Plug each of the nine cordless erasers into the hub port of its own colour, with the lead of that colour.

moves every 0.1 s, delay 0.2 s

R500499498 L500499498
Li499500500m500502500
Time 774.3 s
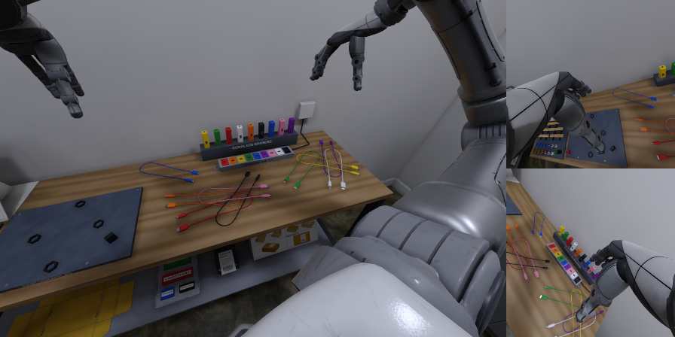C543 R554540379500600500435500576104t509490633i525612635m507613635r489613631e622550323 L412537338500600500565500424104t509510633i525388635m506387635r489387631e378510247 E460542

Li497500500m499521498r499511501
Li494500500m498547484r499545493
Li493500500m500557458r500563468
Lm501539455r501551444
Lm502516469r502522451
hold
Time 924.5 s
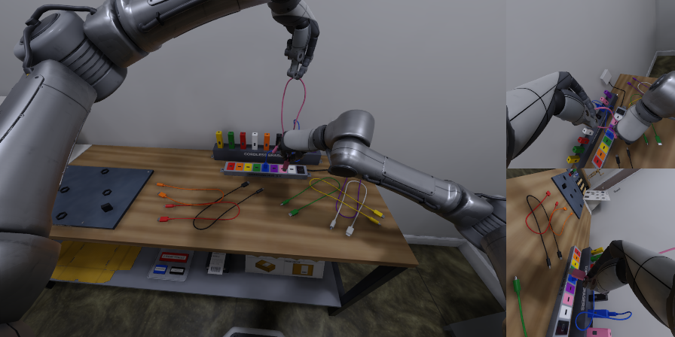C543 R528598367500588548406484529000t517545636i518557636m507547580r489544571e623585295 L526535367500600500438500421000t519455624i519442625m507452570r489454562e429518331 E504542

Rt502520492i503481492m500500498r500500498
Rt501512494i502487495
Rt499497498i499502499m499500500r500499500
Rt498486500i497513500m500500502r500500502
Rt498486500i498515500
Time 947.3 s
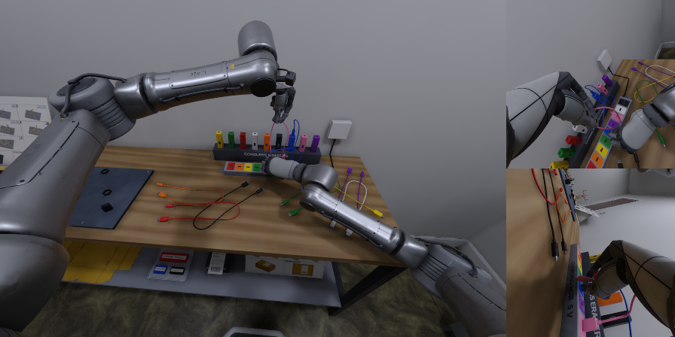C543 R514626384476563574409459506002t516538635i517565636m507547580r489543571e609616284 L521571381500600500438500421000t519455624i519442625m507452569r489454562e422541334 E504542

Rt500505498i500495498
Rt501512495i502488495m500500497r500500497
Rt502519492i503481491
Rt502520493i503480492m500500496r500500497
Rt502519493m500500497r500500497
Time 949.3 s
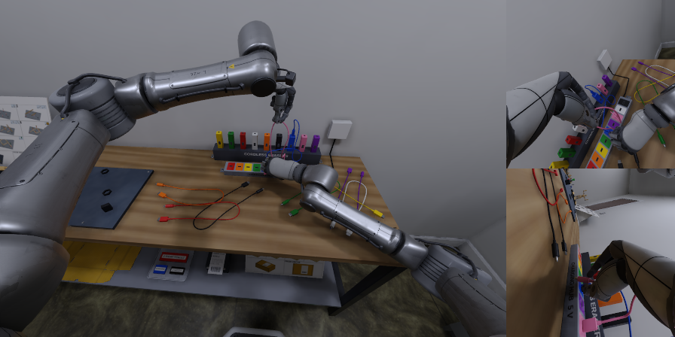C543 R514626383476563574409459506006t516534634i517567636m507547580r489543571e609616284 L521571381500600500438500421000t519455624i519442625m507452570r489454562e422541334 E504542

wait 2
Ri500498500
Rt501503501i501494500
R499499500
Rt501504500i501494500
Rt500502499i500498499
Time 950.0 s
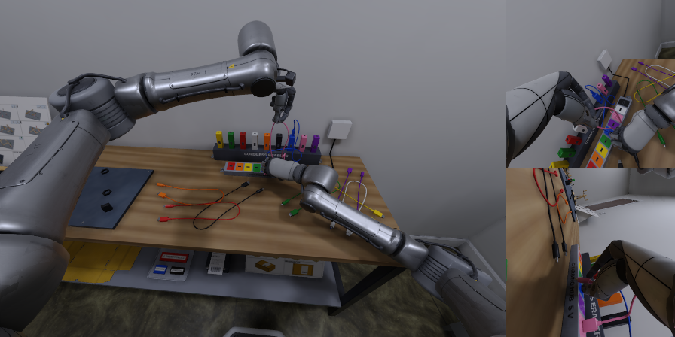C543 R514626383476563574409459506002t516536635i517562636m507547580r489543571e609616284 L521571381500600500438500421000t519455624i519442625m507452569r489454562e422541334 E504542

Rt501509497i501491497m500500498r500500499
Rt502516494i503484493m500500496r500500497
Rt502520493i504480492
Rt502519493m500500497r500500497
Rt502519494m500500497r500500497
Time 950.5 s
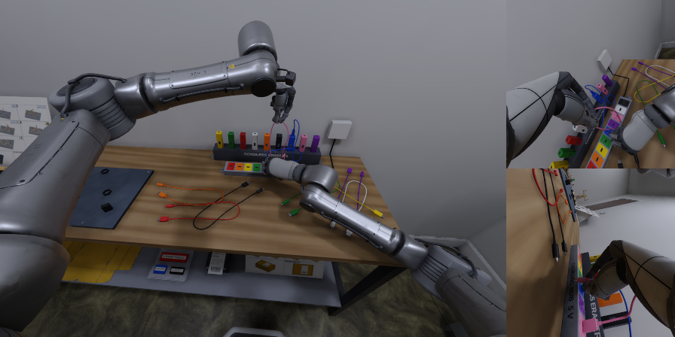C543 R514626383476563574409459506000t517538634i519560635m507547577r489543569e609616284 L521571381500600500438500421000t519455624i519442625m507452570r489454562e422541334 E504542

Rt502519494m500500497r500500497
Rt502519493m500500497r500500497
Rt502518493i499481491m500500497r500501497
hold
Rt503518493m500500497r500501497
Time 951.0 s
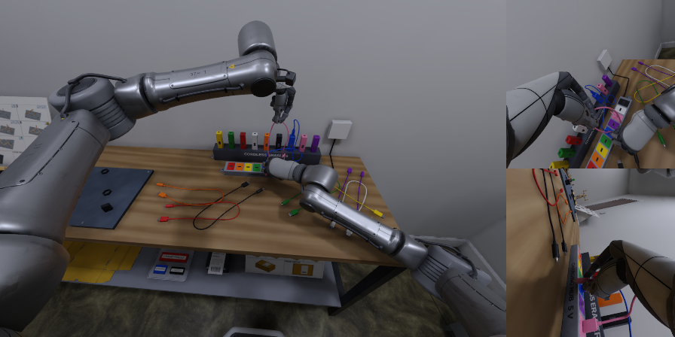C543 R514626383476563574409459506000t517539634i520560636m507547572r489544564e609616284 L521571381500600500438500421000t519455624i519442625m507452569r489454562e422541334 E504542

hold
Rt503520493i503482493m500501497r500501498
R500497498
R501485496499501499500
R504471493499501497500t503519493r500501499 L500499500
R511456493500500495500 L500498503
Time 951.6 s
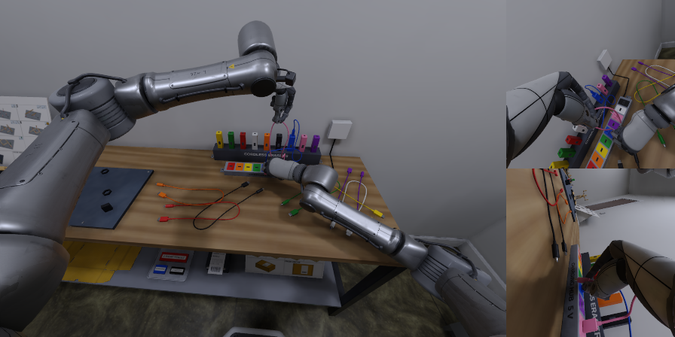C543 R514626383476563574409459506000t517538634i517561635m507549568r489545561e610616284 L521571381500600500438500421000t519455624i519442625m507452569r489454562e422541334 E504542

R520450494500500494500 L501498507
R529449499499501493500t502519493i504480492 L503497511
R536455504498501492500t502519493 L504497514
R542461512498501491500t502520493e529444508 L503496516
R544467519498501490500t502520493 L502496517
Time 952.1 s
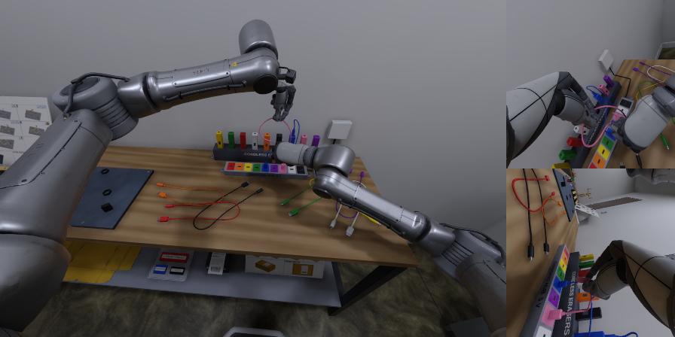C543 R524604381484566573406468508000t517538634i521560636m507549568r489546560e622596290 L522571385500600500438500421000t519455624i519442625m507452569r489454562e425541335 E504542

R544473527499501490500t502519493 L503496516
R542480534499501490500t502519493 L503497516
R537489541498501489500t502519493 L502497516
R531493546499501489500t501517494 L502496515
R523496543500502490500t500510496i497472489 L501494512t501494497
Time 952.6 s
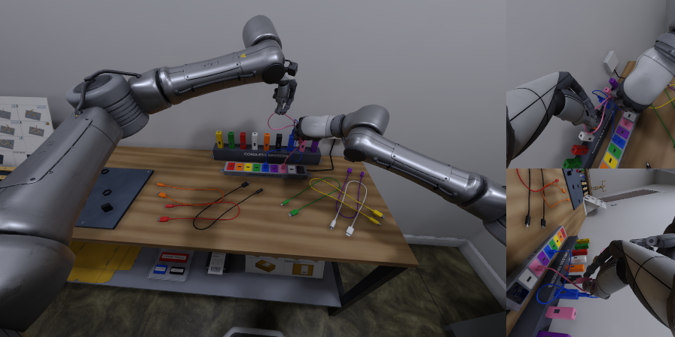C543 R545592394496570571402484510000t518545632i524565637m507549568r489546560e629572294 L524570394500600500438500421000t519454624i519441625m507452570r489454562e431540335 E504542

R511503534500501493500t500511496 L502494508
R500511525t501514495 L502498507
R495512517t501516494 L500499506
R495507508t501517493 Lt500498499i501506498m500500502r500500501
Rt501512496i498483493 Lm500501504r500501503
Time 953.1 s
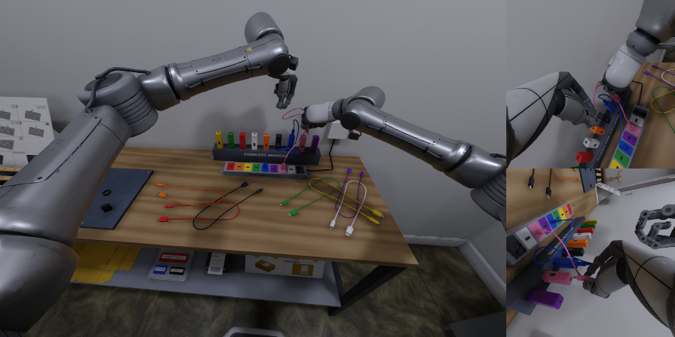C543 R553595413505571570401496511000t517541634i522562637m507549568r489546560e621567303 L525569400500600500438500421000t519453623i519442625m507452569r489454562e435539335 E504542

Rt500507498i497488496 L499498498i501506497m500501505r500501504
Rt500507498 Lt500499499i501504498m499501504r500501504
Rt500508498 Lt500498499m499500504r500501504
R498499500t501509497
Li501504498r500500501
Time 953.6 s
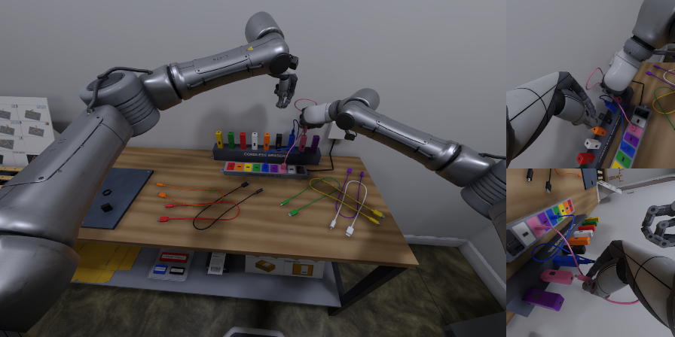C543 R552595414505571571401496511000t517539634i517561636m507549568r489546560e621568303 L525568400500600500438500421000t519455623i519442625m507453575r489456567e435539336 E504542

hold
hold
hold
hold
Lt500498499i500503498
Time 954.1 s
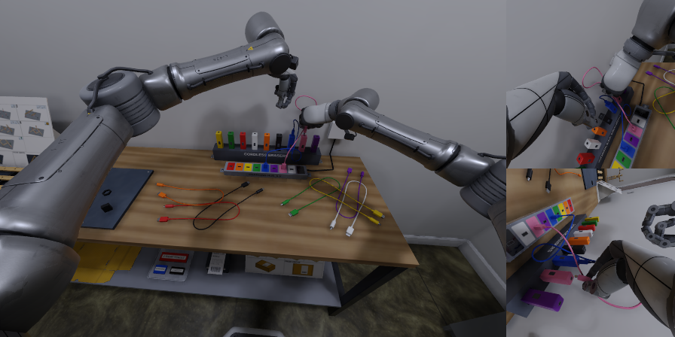C543 R552595414505571571401496511000t517539634i517561636m507549568r489546560e620568303 L525568400500600500438500421000t519455623i520442625m506453577r489456568e435539336 E504542

hold
Lm500500499
Li501504498r500500499
Lm500500498r500500498
Lm500500498
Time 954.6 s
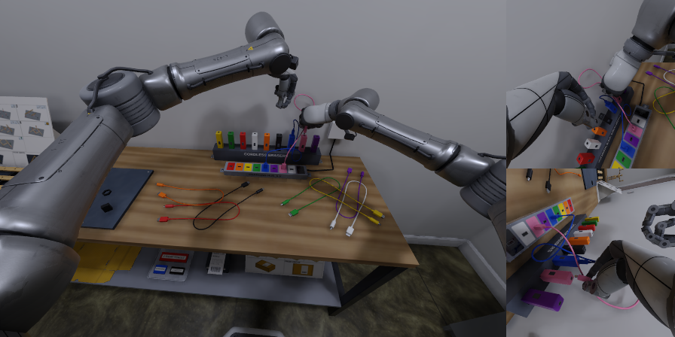C543 R552595414505571571401496511000t517539634i517561636m507549568r489546560e620568303 L525568400500600500438500421000t519455622i520442625m507453576r489456568e435539335 E504542

Lr500499498
hold
Lm500500499
R499499499502500499500 Li500503498
R499500498507498497500
R499500497511497495500
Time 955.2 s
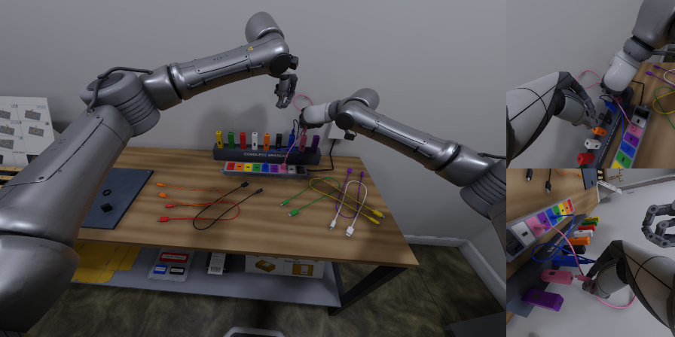C543 R552595414505570571401497511000t517539634i517561636m507549568r489546560e621568303 L525568400500600500438500421000t519455622i520442625m507453574r489455565e435539335 E504542

R500500497513496495500 Li501503498
R499501498512497495500
R499503499507498497500
R498504499
R499502499 Lt500499499i500503498
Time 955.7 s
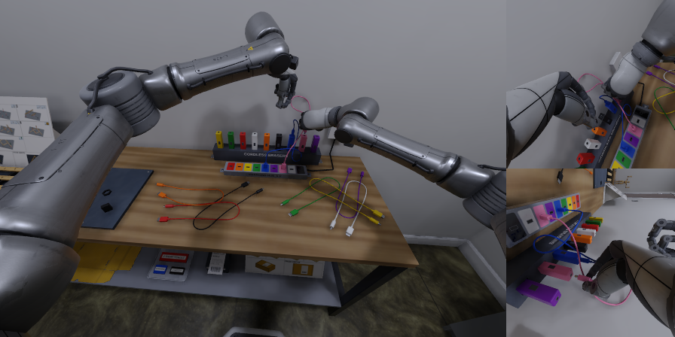C543 R552596414506556583400503505000t517539634i517561636m507549568r489546560e623573300 L525568400500600500438500421000t519455622i520442624m507453574r489455565e435539336 E504542

hold
hold
hold
hold
hold
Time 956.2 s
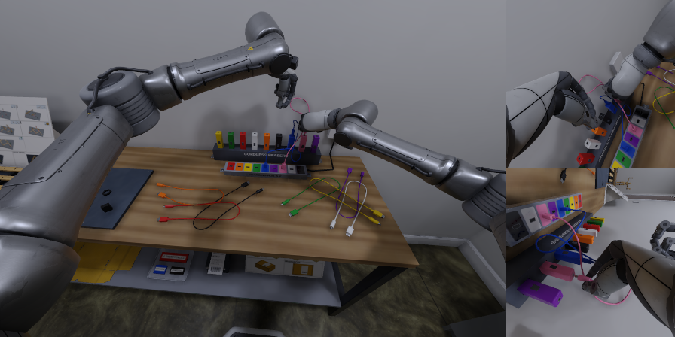C543 R552597414506556583400503505000t517539634i517561636m507549568r489546560e623573300 L525568400500600500438500421000t519455622i520442624m507453574r489455565e435539336 E504542

hold
R499499499
hold
R498500499
R498501499 Li500502498
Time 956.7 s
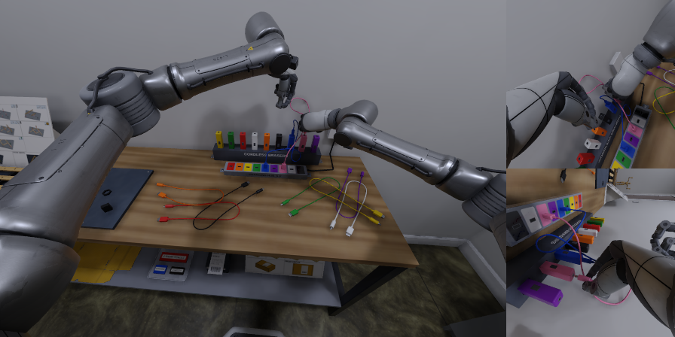C543 R552597414506556583400503505000t517539634i517561636m507549568r489546560e623573300 L525568400500600500438500421000t519455622i520442624m507453574r489455565e435539336 E504542

R499503499
R499503499 Li501502499
R499503499
R499504499
Rt501512496i502486495
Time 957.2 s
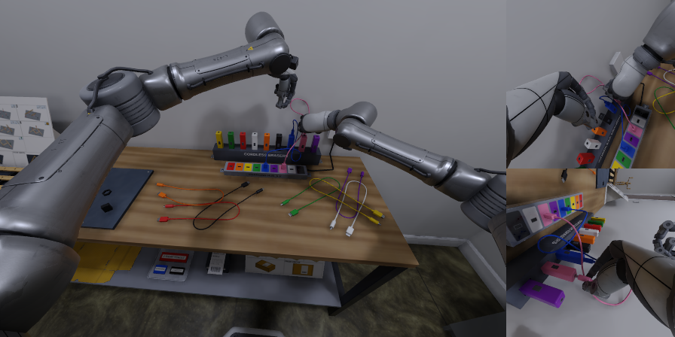C543 R552598414506556583400503505000t517539634i517561636m507549568r489546560e623574300 L525568400500600500438500421000t519455622i520442624m507453574r489455565e435539336 E504542

Rt501514496i502485494
Rt501516495i503483493
Rt502518494i504481493
Rt502520493i504480492
Rt502520493i503479491
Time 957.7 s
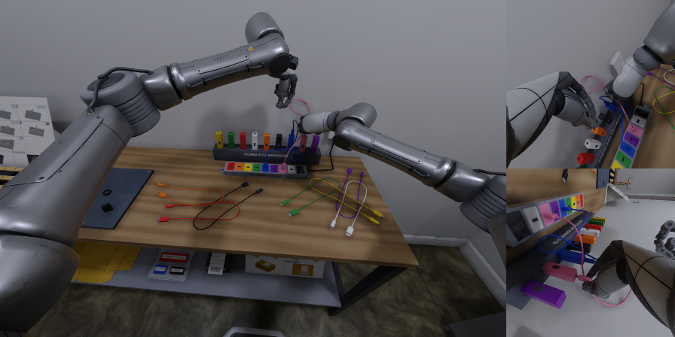C543 R552598414506555583400503505000t517539634i519560636m507549568r489546560e622575300 L525568400500600500438500421000t519455622i520442624m507453574r489455565e435539336 E504542

Rt501515494
R499501498t502522490i499478488r500500501
R499502498t502520492i504481491
R500504498t501515494i503485493
R500506499t501519492i503482491
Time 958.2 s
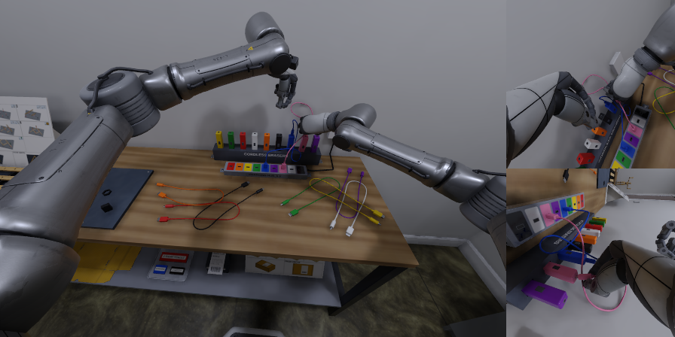C543 R552599414506556583400503505000t518544633i519554634m507549568r489546560e622575300 L525568400500600500438500421000t519455622i520442624m507453574r489455565e435539336 E504542

R500506500t502522490i504479489
R499507500t503525488i505476487
R500508500t503527487i505474485
R500509500t503527487
R500508500t503527487 Li500503499
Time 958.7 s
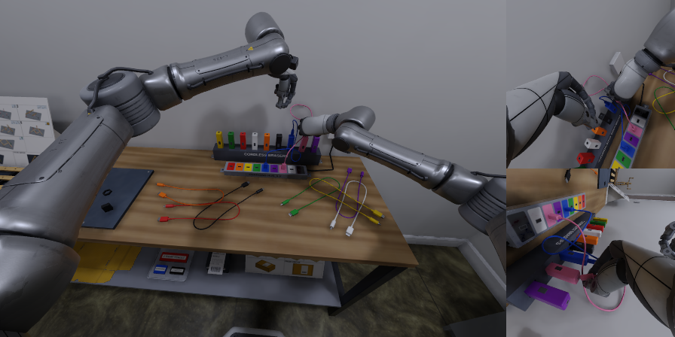C543 R553601414506555583400503505000t518545633i519553634m507549567r489546561e622576300 L525568401500600500438500421000t519455622i520442624m507453574r489455565e435539336 E504542

Rt503527487
R500506500t503527487 Lt500498499
R500504500t503528487
R500503500t503528487 Li500503498
Rt503528487
R500503499t503528487
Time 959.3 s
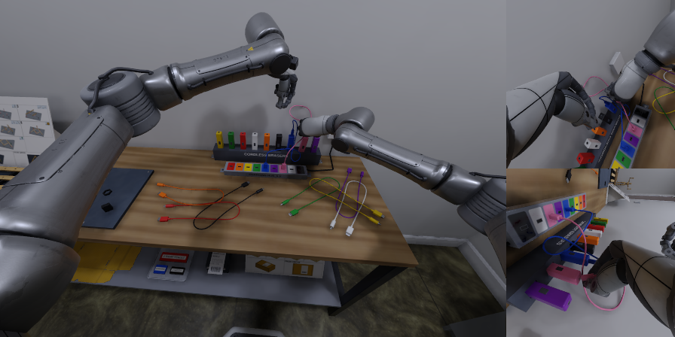C543 R552601415506555583400503505000t518544633i519553634m507549566r489546561e622576300 L525568401500600500438500421000t519455621i520442624m507453574r489455565e435539336 E504542

Rt503528487
Rt503528486
R500503500t503528486
Rt503527487i505475486
R500501499t501517492i503485492m500498503r500499502
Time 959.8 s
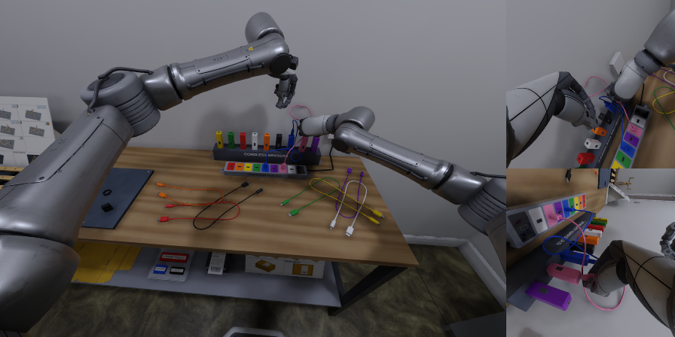C543 R553601414506555583400503505000t518545633i519553634m507549566r489546561e622576300 L525568401500600500438500421000t519455621i520442624m507453573r489455565e435539336 E504542

R500500498t499500498i500503499m500498508r500499506
Rt498490501i498514501m500499511r500497510
R499500498t498489502i498515502m500500508
R500498498i498510502m499500505 Lt500499500i500502499
R501496498m499500505
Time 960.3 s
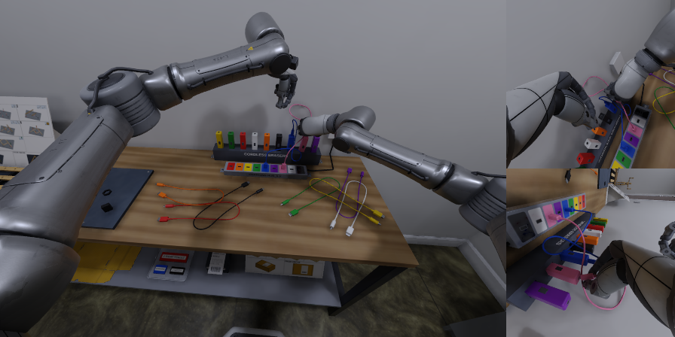C543 R553600414506556583400503505003t516537634i517565635m507547575r489543570e623576300 L525568400500600500438500421000t519455621i520442624m507453573r489455565e435539336 E504542

R501494498m499501506 Li501502499
R501492497m500500506
R500491497
R500490496
R500490496m500500499
